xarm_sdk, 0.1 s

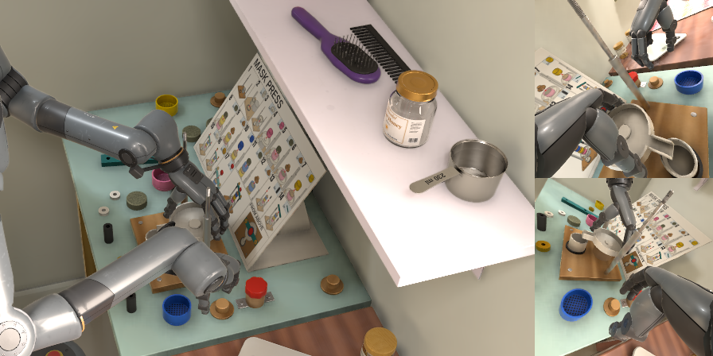R 458 -237 81, 0 1 -100, 64 77 0, 54, tips 16 11 123, 27 82 125, 6 82 125, -13 40 67. L 475 -34 73, -5 -5 -100, -75 66 0, 96, tips 18 15 121, 29 -107 123, 6 -106 125, -17 -100 121. Base. Camera 139 -1202 1350, 29 67 -68, 94 -32 8
right.set_servo_cartesian([457.9, -237.2, 80.9, 179.8, -0.3, 140.2])
right.set_gripper_position(481)
right.move_thumb(16.5, 11.2, 123.5)
right.move_index(26.8, 82.3, 124.9)
right.move_middle(5.6, 81.7, 124.7)
right.move_ring(-13.1, 40.0, 66.8)
left.set_servo_cartesian([475.3, -34.4, 73.4, 179.8, -3.8, -131.2])
left.set_gripper_position(850)
left.move_thumb(18.0, 14.7, 121.1)
left.move_index(29.2, -106.9, 123.0)
left.move_middle(5.6, -106.3, 124.7)
left.move_ring(-17.3, -99.7, 120.8)
base.move(0.0, 0.0, 0.0)

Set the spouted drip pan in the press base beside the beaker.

right.set_servo_cartesian([457.9, -237.4, 81.0, 179.8, -0.3, 140.2])
right.set_gripper_position(482)
right.move_thumb(16.6, 10.5, 123.5)
right.move_index(27.0, 82.4, 124.9)
right.move_ring(-13.2, 39.9, 66.8)
left.set_servo_cartesian([475.7, -34.3, 71.6, 179.8, -3.8, -131.2])
left.set_gripper_position(810)
left.move_thumb(17.1, 5.1, 123.7)
left.move_index(29.0, -98.6, 125.5)
left.move_middle(5.6, -97.3, 125.7)
left.move_ring(-17.3, -97.9, 121.9)
